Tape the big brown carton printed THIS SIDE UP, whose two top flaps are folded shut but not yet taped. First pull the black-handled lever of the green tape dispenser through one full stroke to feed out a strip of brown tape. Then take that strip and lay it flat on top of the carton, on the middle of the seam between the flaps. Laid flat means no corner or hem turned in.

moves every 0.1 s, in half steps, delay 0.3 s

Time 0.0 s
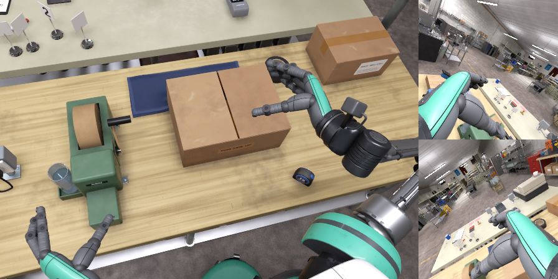C563 R541633347413537532533496594096t515488623i521606624m504606625r487607622l472604602e647658325 L453652286497528596598518497096t515512623i521394624m504394625r487393622l472396602e464722208

hold
R494510510503496497500t500506501i500494501m500494500r500494500l500496502
R481524527509490495500t500511501i500489501m500488500r500488500l500491504
R468542547515484491500t500511501i500488501m500488500r500488500
R455556562518480488500t500512500i500488500m500488500r500488500
R444566564521478485500t500512500i500489500m500488500r500488500l501495503e425640573
R438570561522478483500t500505500i500498500m500499500r500494500l501494503e434626546
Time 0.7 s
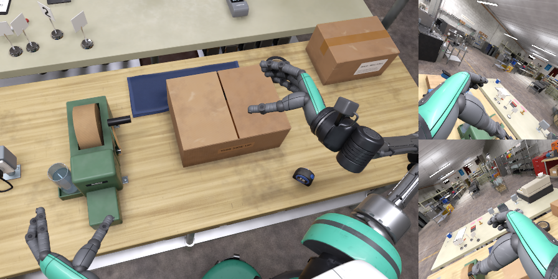C563 R538637350412538529528491596086t515496624i521597626m504598625r488598622l472598605e645662328 L453652286497528596598518497096t515512623i521394624m504394625r487393622l472396602e464722208

R437574554522482483500t501516500i500493500m500495500r500495500l501491503
R438572546522486483500t500503500i500497500m500496500
R435572538522486483500t500509500i500495500m500496500l500496500
R433572537523488481500t501520497i500488499m500492499r500499500
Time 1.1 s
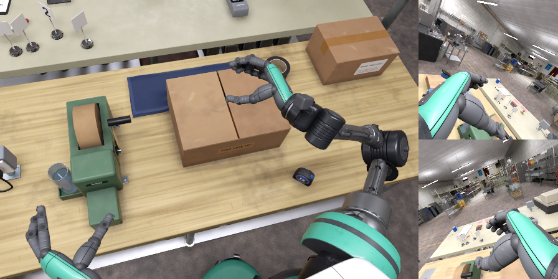C563 R526651363413544520509474596066t515507624i521587626m504589625r488586622l473592608e632688342 L453652287497529596598518497096t515512623i521394624m504394625r487393622l472396602e464722208

R430574534523492481500t500497500i500500499m500499500
R426576528520496482500i500503500
R422578522520498482500
R421578513521500480500
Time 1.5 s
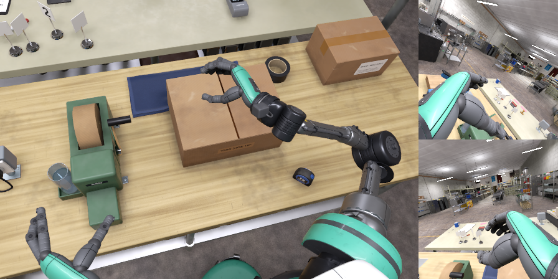C563 R510669372418554521494456590039t516525624i521576625m504581625r488584622l473586609e626695344 L453652286497528596598518497096t515512623i521394624m504394625r487393622l472396602e464722208

R422576505521502480500
R423576499520504482500
R422576494520508482500
R419576491520510482500
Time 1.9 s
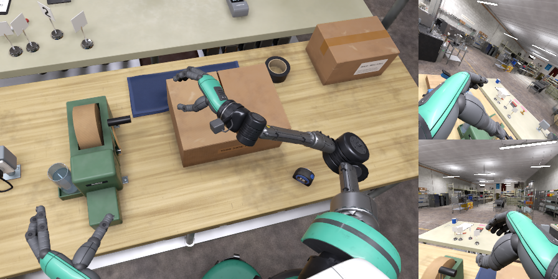C563 R496685376425561527487446583057t515511625i521583626m504583625r488584622l473586609e614705345 L453652286497529596598518497096t515512623i521394624m504394625r487393622l472396602e464722208

R419574486518512482500e414534484
R420574480518514483500e411528479
R421570476519514484500
R426566474519514486500 L501498498
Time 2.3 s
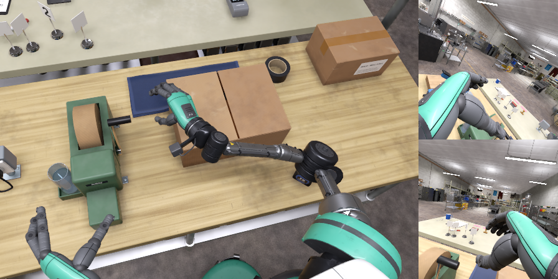C563 R479701375436565540483436575058t515511625i521583626m504583625r488584622l473586609e597716344 L453652286497529596598518497096t515512623i521394624m504394625r487393622l472396602e464722208

R439554475515514489500
R456540480510512491500
R475522488507506494500
R491508496
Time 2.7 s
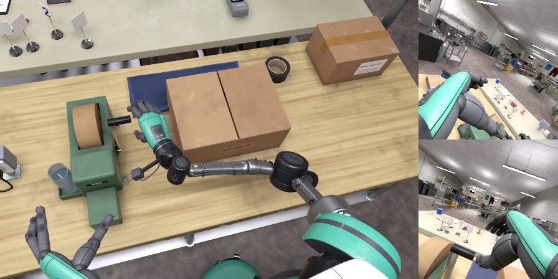C563 R463716370448565555483429568058t515511625i521583626m504583625r488584622l473586609e578721338 L453652286497529596598518497096t515512623i521394624m504394625r487393622l472396602e464722208

R500500500500500500500
hold
hold
hold
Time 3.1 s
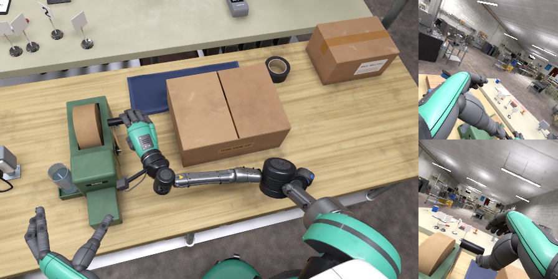C563 R458721368453565560483427566058t515511625i521583626m504583625r488584622l473586609e569723334 L453652286497528596598518497096t515512623i521394624m504394625r487393622l472396602e464722208

R490516515t500503500i500497500m500497500r500497500l500496500
R477534530t500505500i500495500m500495500r500495500l500494500
R469546539m500495500r500495500l500494500e477494493
R465550544500502500500t500504500i500495500m500495500r500495500l500494500e471492491
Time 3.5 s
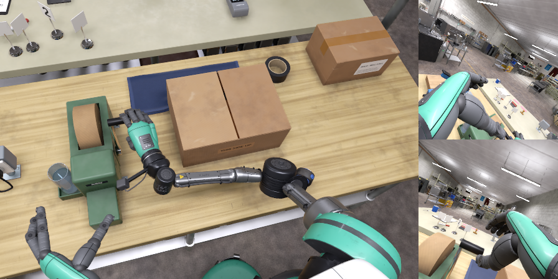C563 R458721368453565560483427566058t515511625i521583626m504583625r488584622l473586609e569723334 L453652286497528596598518497096t515512623i521394624m504394625r487393622l472396602e464722208

R467546543t500504500i500495500m500495500r500495500l500494500
R472540536t500504500i500495500m500495500r500495500l500494500
R477532530t500504500i500494500m500495500r500495500l500495500
R482524523t500504500i500494500m500495500r500495500l500495500
